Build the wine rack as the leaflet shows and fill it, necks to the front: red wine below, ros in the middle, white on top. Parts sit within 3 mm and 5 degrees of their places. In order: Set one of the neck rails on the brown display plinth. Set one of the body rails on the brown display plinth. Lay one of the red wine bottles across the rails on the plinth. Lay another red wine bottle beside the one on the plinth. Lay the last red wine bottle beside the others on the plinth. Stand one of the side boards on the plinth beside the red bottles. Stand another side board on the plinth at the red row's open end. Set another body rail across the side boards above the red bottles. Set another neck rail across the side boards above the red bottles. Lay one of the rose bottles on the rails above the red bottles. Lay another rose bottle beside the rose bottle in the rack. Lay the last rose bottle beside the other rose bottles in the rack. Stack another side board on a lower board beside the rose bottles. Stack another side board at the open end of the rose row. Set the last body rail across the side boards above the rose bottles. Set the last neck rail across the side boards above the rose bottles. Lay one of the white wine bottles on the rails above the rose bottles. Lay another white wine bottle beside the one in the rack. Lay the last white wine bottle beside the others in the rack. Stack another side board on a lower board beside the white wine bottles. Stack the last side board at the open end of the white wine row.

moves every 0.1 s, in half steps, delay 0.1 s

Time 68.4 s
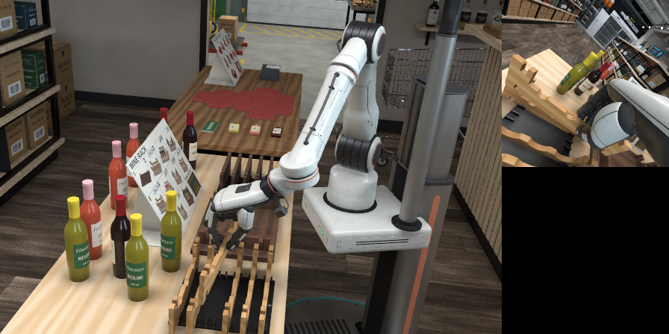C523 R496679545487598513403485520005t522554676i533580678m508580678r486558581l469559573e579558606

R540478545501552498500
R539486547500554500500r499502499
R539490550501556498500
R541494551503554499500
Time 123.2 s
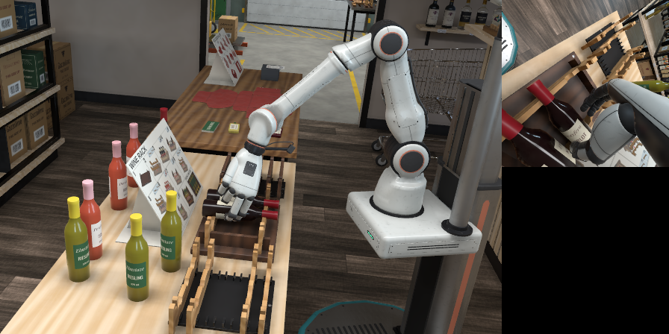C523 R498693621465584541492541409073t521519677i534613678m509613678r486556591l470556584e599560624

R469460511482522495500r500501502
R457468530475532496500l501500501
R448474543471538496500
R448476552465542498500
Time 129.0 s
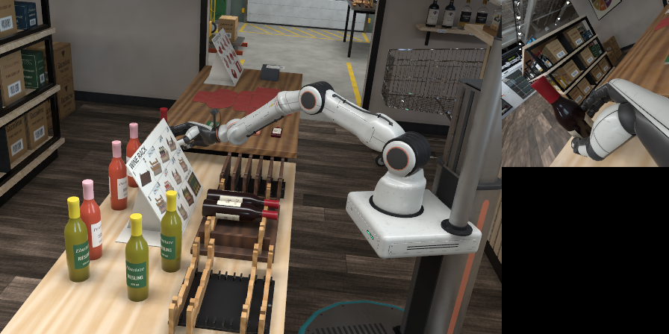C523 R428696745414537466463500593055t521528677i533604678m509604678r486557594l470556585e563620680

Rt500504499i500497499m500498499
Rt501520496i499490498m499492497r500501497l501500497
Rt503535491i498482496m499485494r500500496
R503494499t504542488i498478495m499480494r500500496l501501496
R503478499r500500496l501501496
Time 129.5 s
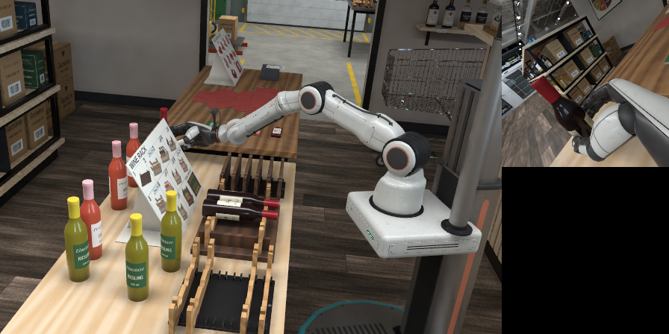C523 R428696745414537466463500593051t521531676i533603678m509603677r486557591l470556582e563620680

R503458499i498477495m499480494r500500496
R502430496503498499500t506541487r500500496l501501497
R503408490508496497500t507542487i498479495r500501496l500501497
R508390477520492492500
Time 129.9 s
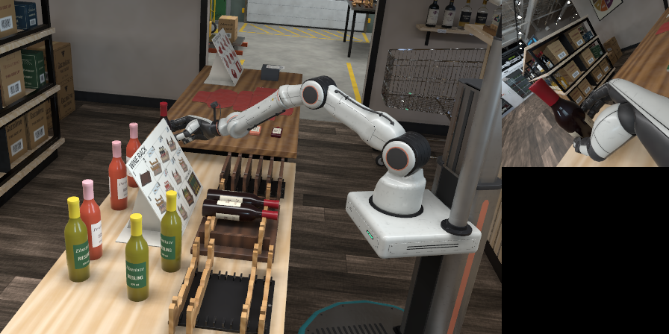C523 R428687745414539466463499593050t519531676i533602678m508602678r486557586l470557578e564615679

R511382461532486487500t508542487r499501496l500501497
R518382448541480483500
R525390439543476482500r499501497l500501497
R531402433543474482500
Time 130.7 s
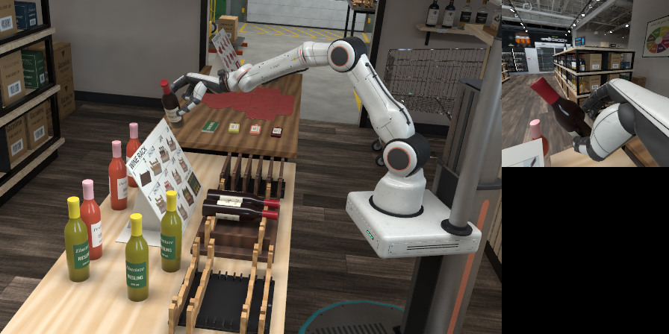C523 R440648720437574477433463565050t521530677i533602678m508601678r486560580l469560572e580579661

R553474394534460486500
R553490390532456487500
R550502391530454486500
R547516392529454488500
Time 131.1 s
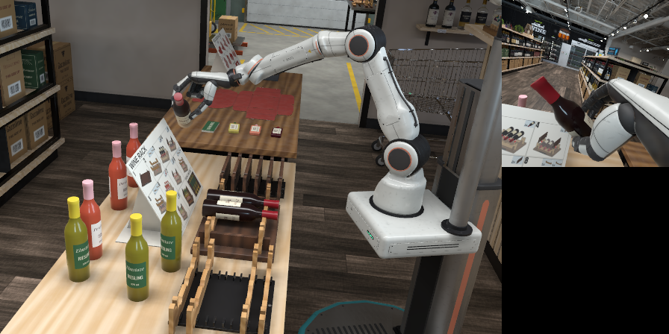C523 R452645698451585482415458531050t521530677i533602678m508601678r485561579l469560572e590568650

R545522392528454490500
R543530396528454490500
R543534396527454491500
R543536396526454493500
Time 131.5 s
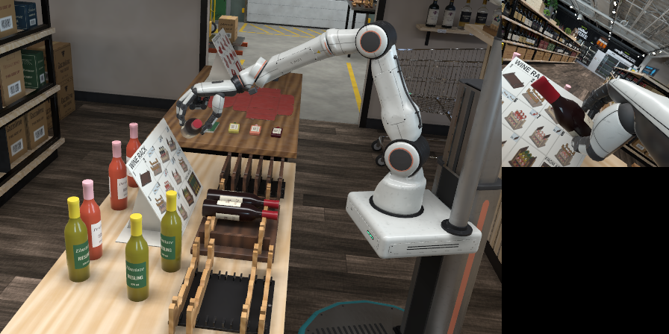C523 R461652675462592489408461492050t522530677i533602678m508601678r485561579l469560572e596563643

R543536396526452493500
R544538399526452493500
R546538398525452495500
R551540398525452495500
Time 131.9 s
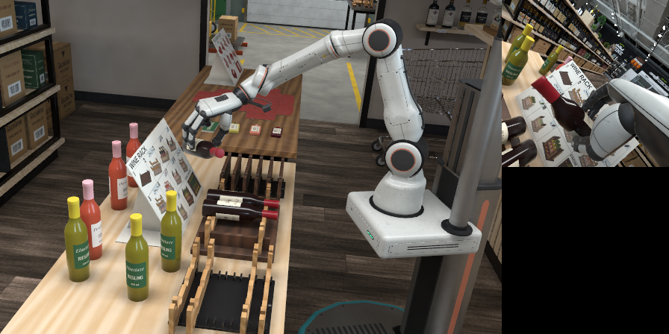C523 R471661653469595498416471453050t523530677i533602678m508601678r485561579l469560572e599561637

R553538402525452495500t503543486m500483494
R554538404524452497500
R553538406524452497500
R553540411522452496500
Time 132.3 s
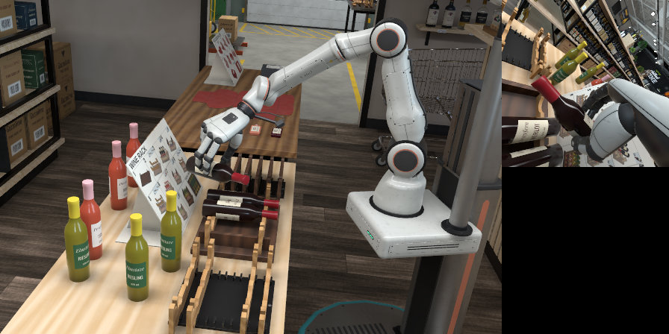C523 R482670632470595507439486422050t523530677i534602678m509601678r485561579l469560572e603559632

R551540414522450498500
R551542419521450499500
R549544424521454499500
R542550436516460499500t502542487
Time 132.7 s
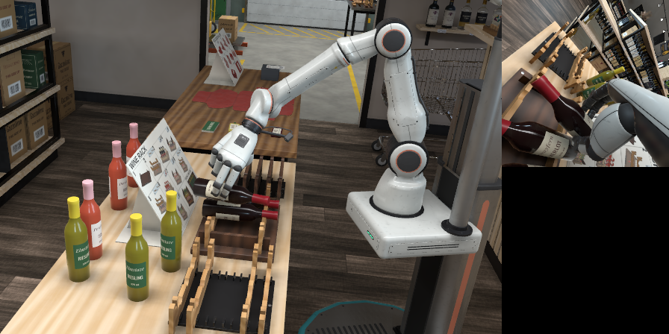C523 R492680614466593513471502404050t523530677i534602678m509601678r485561579l469560572e604558628

R534550452512468499500
R520544474504482500500
R508534493500494500500
R504516502
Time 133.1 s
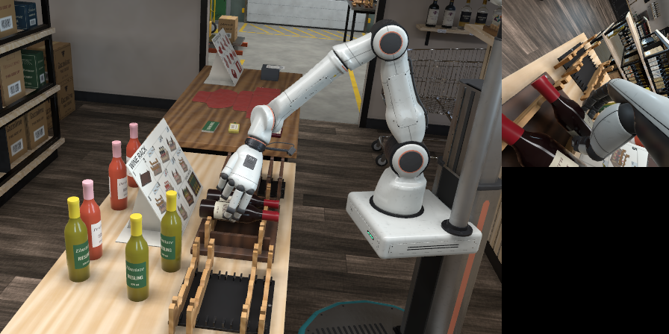C523 R498691605464592514489511401050t522530677i534602678m509601678r485561579l469560572e600559625

hold
R503494499500500500500
hold
hold
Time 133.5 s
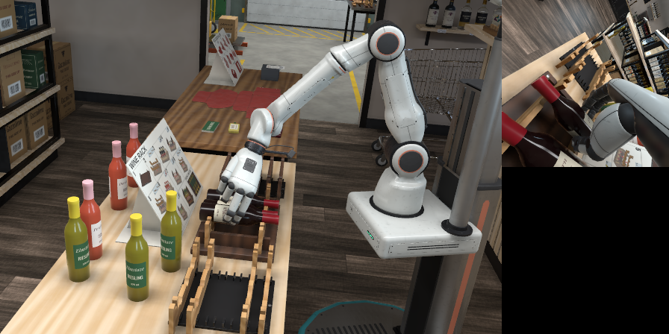C523 R498692605464592514489511401050t522530677i534602678m509601678r485561579l469560572e598560625

hold
hold
R504496502t501542487
R503496504
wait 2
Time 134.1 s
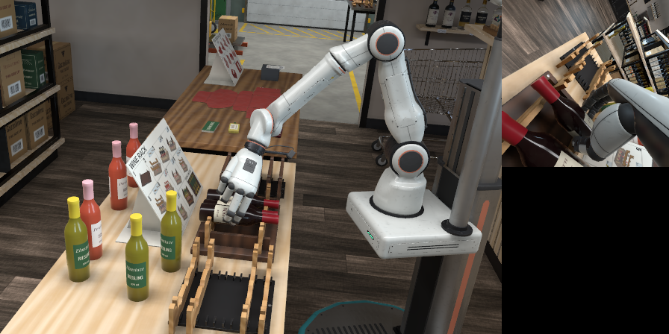C523 R498693606464592514489511401050t521531677i534602678m509601678r485561579l469560572e598560626

hold
R498504499500498500500
R496514500
R497516501499498502500
R500514500
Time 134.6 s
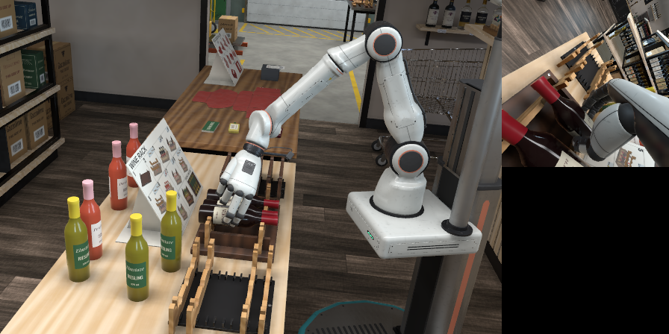C523 R497695606464592513490511401050t521531677i534602678m509601678r485561579l469560572e595561626

R503512499
R503510499
R502504501
R504498502
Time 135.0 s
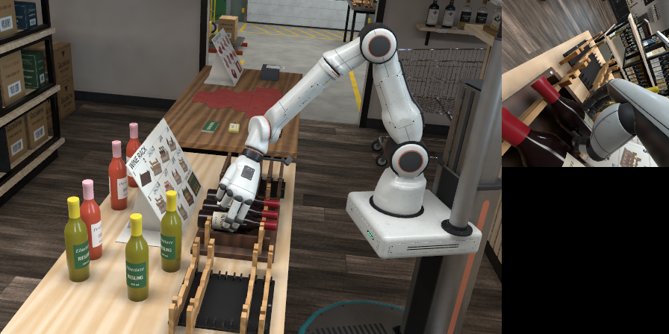C523 R497699605463592513491510401050t521531677i534602678m509601678r485561579l469560572e593562626

hold
hold
R502498501t501532491i498484496m500486495
Rt500511498i499494499m500495499
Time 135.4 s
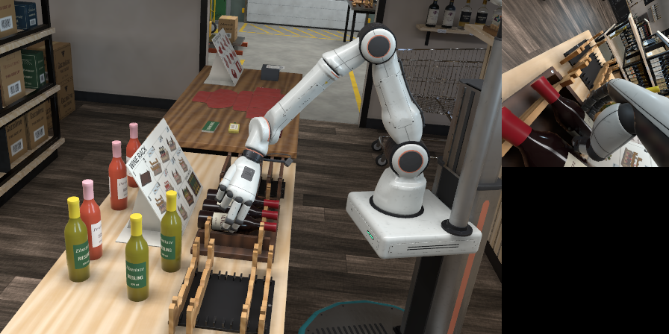C523 R497699606463592513490510401050t521531677i534602678m509601678r485561579l469560572e592562626

Rt500499500i500501500m500501500
R503496499t500499500i500501500m500501500
Rt500498500i500502500m500502500
Rt500498500i500502500m500502500
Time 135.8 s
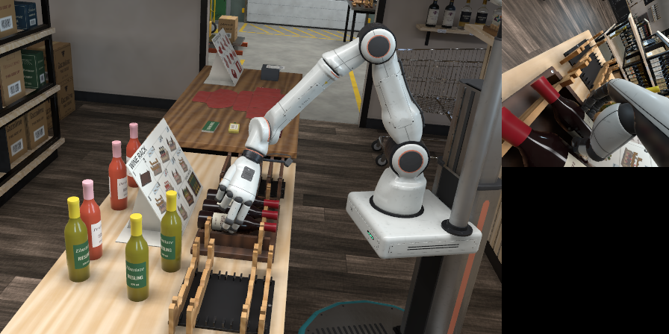C523 R497699606463592513490510401054t522529677i534604678m509603678r485561579l469560572e592562626

Rt500493500i500506500m500505500r500499502l500499502
Rt499493500i500507500
Ri500508500m500502500r500497508l501497507
Rr500498505l502496506
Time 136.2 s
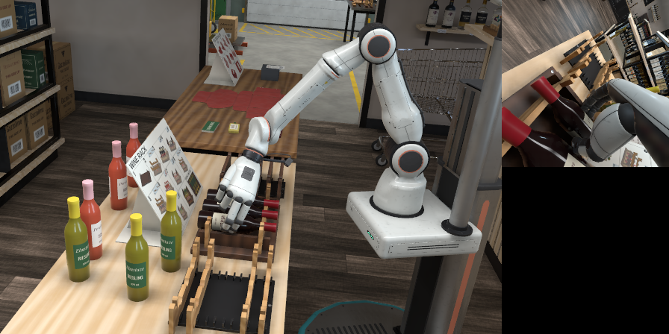C523 R497699605463592513491510401057t521528676i533604678m509608678r485560581l468559574e592562626

R502496501t500493500i501509500r501496506l501498507
R501480498t500492500i501510500r501497505l501499506
R502464496t500496501i501502501m500497500r500500507
R502454496i500490501m500491500
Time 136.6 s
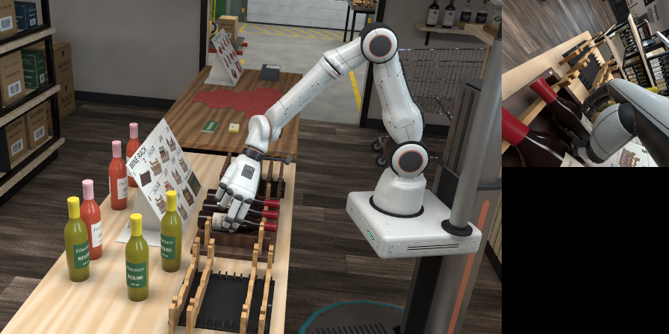C523 R497697605463592513491510401065t521523676i534612678m509607678r486555590l470555583e593562626

R500450500500502500500t500501500i500488500m500488500
R496448516497512496500i500488500m500488500
R491450538496522495500i500488500m500488500
R487462568492534494500i500488500m500494500
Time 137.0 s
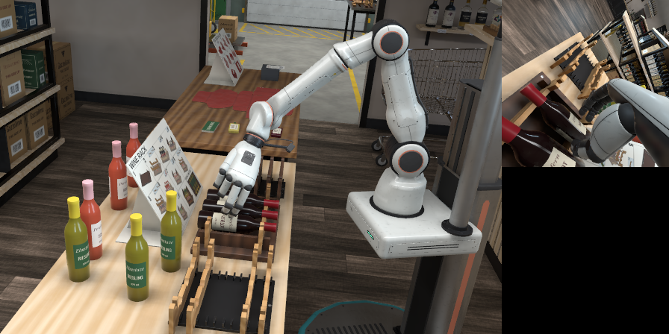C523 R496686607465593514485509402051t521524676i534598678m509594678r486557594l470555584e600559626

R484476591489544490500i500493499m500495499
R481490605489550490500t500509500i499496499m500496499r500500499
R479500613489552490500t502526496i498490497m499489496r500500496l500501497
R484506618491552491500t500506500i500499500m500500501r500500501l500500501
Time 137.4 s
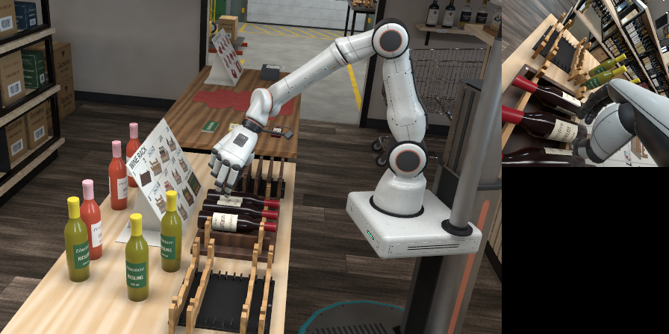C523 R493682628477596516453503412038t521528676i534587678m509586677r486557593l470555584e602559629

R486508621493550492500t500503501m500503501r500500501l500500501
R488502622493552492500t499501502
R490496623492552494500t500505500i500501500m500501500
R493492622490552497500t501518496i499492498m500492497r500500497l501500498
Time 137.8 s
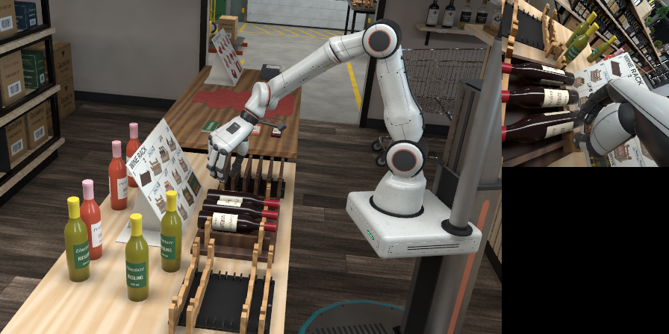C523 R490683654490599514423501436027t522539677i534587678m509587678r486557594l469555585e599561636

R496492624492552498500t500503500i500500501m500500501r500500501l501500500
R498490625492552498500t500503500i500501500m500499500r500500501
R499492623492552498500t501511498i499497499m500497499r500501498l500501498
R499494619493550501500t500498501i500502500m500502500r500500501l500500501
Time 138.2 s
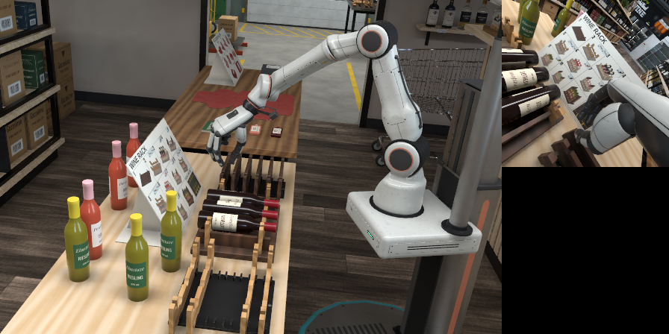C523 R490681681497600507404499471018t522546676i533585677m509585677r486557594l470555584e597563643

R499496610493548501500t499497501r500500501l500500501
R500500595494542499500
R501508572496532500500
R501520541499518502500
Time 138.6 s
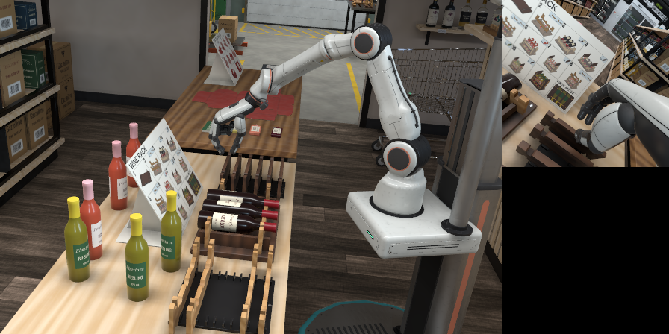C523 R489681704499600499400499505019t521546676i533587678m509586677r486557594l470556585e594566650

R502528513
R503520499504502500500
R501506498
hold
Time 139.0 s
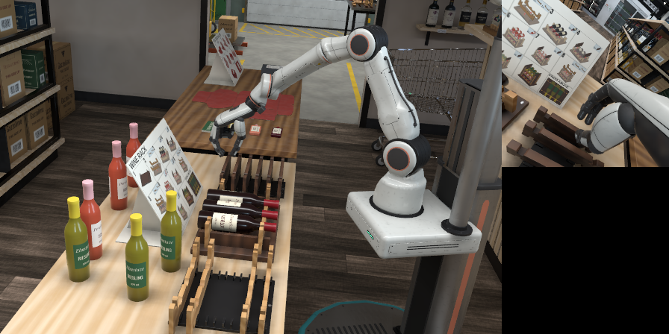C523 R490685707499600500401499511020t521546676i533587678m509587678r486557594l470556585e592568653

R501498498
hold
hold
R502498496
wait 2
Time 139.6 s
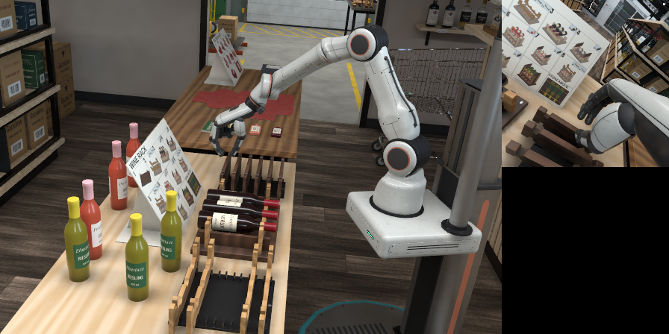C523 R489685707498600500401498511020t521546676i533587678m509587678r486557594l470556585e593568653

R501498498
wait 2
R501512498
R500526496
R500528496499500502500
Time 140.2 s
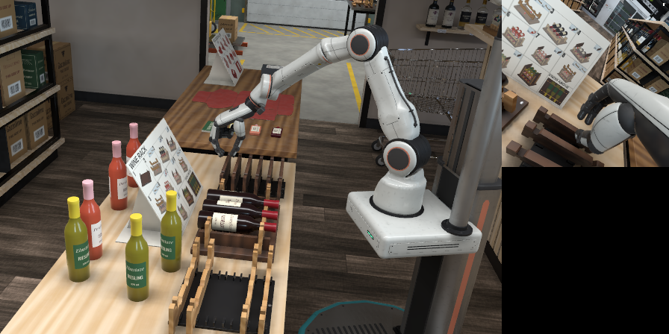C523 R489686707498600500401498511020t521546676i533587678m509587678r486557594l470556585e592568653

R501524498
R503522499
R501520498t500502500i500499500m500499500
R501518498t500504500r500500499l501500499
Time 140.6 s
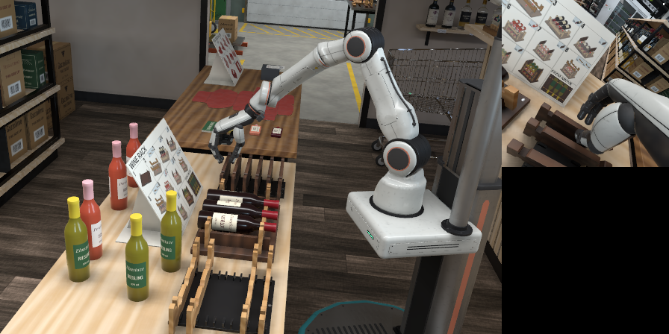C523 R489693707498600500401498511020t521546676i533587678m509587678r486557594l470556585e590570655

R503518499t500501500r500499500l501500500
Rt500504500i500496500m500496500r500499500
Rr500500501
R501496498i500496500m500496500
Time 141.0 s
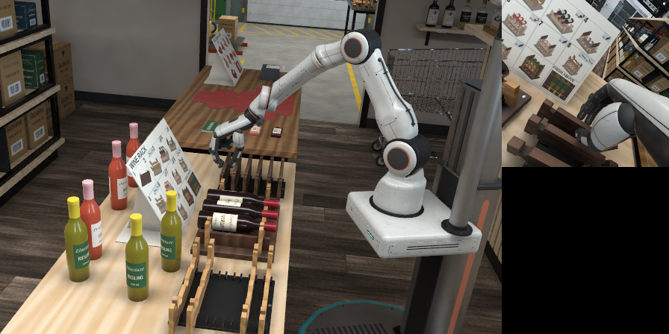C523 R489697707498600500401498511016t521548676i533585678m509585678r486557594l470556585e589571656

Rt500503500i500496500m500496500r500501500
Rt500499500i500496500m500500501
Rt500502500i500499500m500499500
Rt502518494i498494497m499493496r500500497l500500498
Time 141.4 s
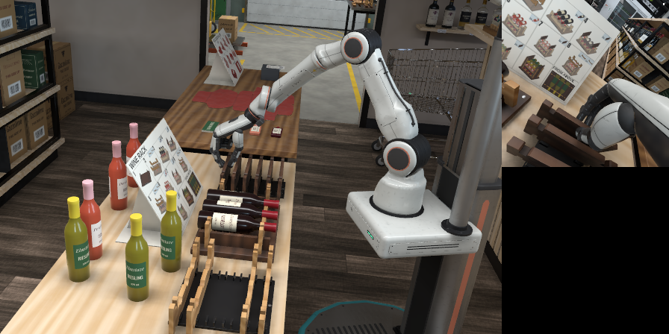C523 R489696707498600500401498511010t521550677i534581678m509581678r486557594l470556585e589571656

Rt504533487i497487494m499485492r500500496l500500496
Rt505540482i496481492m499481490r500500496l501500496
R501494498t505537483r500500496l501501496
R503478499t504537483r500500496l501501496
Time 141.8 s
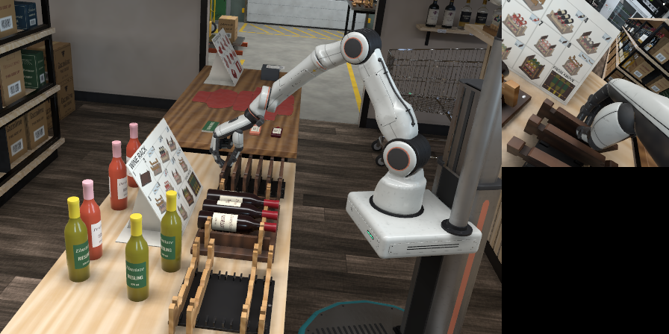C523 R489696706498600500401498511006t522554676i533581677m509581677r486557590l470556581e589571656

R503460499r500500496
R503450499i497480492r499501496l500501497
R501444498r499501496l500501497
R495434493500496500500
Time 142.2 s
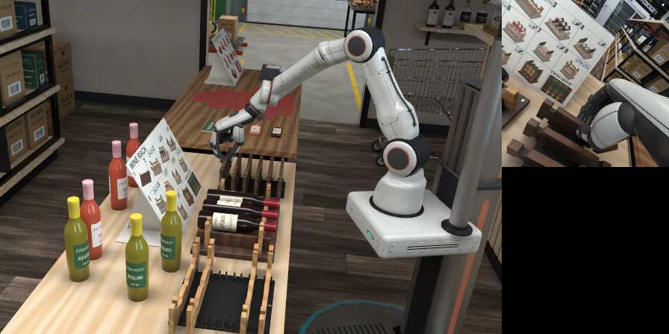C523 R489690706497600500401497511005t522554676i533581678m510581677r486557586l470557577e591569654

R489426483500490500500i496481492r500501496l500501497
R481418459500476500500
R476414433500466500500
R482428409500458500500r499502499l500501499
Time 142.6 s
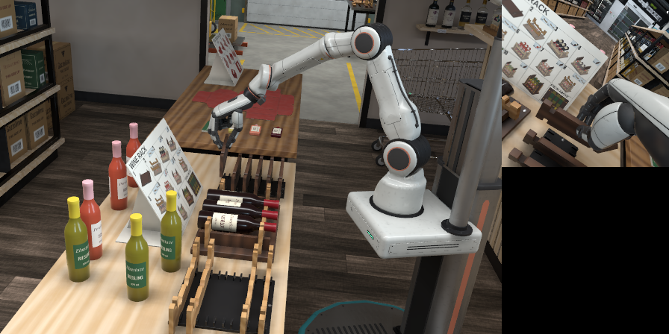C523 R486674702497600500400497501005t522554676i533580678m510581677r486558581l469559573e595565650

R495450392500454500500
R511474379498452499500
R518486374496452498500r500502499
R521492373496454498500
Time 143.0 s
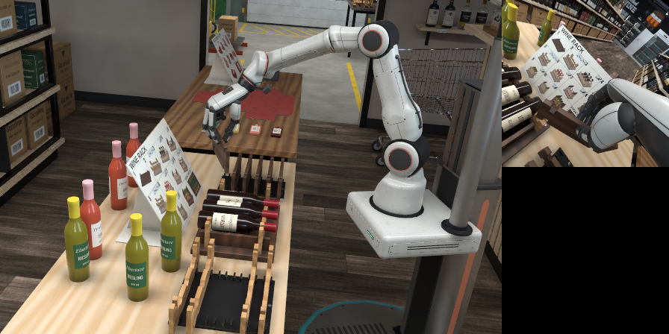C523 R485663679497600500405497468005t522554676i533580678m510581677r485560580l469560573e598562643

R522496372496454498500
R520496371496452498500
R519496372496454498500
R524498372496454498500
